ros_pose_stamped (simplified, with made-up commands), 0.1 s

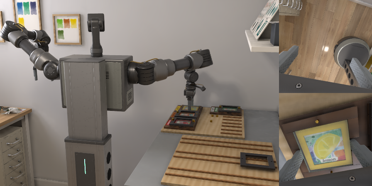R 549 -456 42, 4 0 -100, -100 4 -4, 99. L 377 515 230, 0 0 -100, 0 -100 0, 110. Base. Camera -1583 -642 650, 94 24 -23, 24 -97 -1
right_pose: {position: {x: 0.5494, y: -0.4559, z: 0.0423}, orientation: {x: -0.691, y: 0.723, z: -0.014, w: 0.015}}
right_gripper: {position: 0.0992}
left_pose: {position: {x: 0.3768, y: 0.5147, z: 0.2299}, orientation: {x: 1.000, y: 0.000, z: 0.000, w: 0.000}}
left_gripper: {position: 0.1100}
base: {forward: 0.0000, left: 0.0000, turn_left: 0.000}

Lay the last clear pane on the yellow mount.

right_pose: {position: {x: 0.5485, y: -0.4557, z: 0.0392}, orientation: {x: -0.691, y: 0.723, z: -0.005, w: 0.003}}
right_gripper: {position: 0.0950}
left_pose: {position: {x: 0.3765, y: 0.5145, z: 0.2301}, orientation: {x: 1.000, y: 0.000, z: 0.000, w: 0.000}}
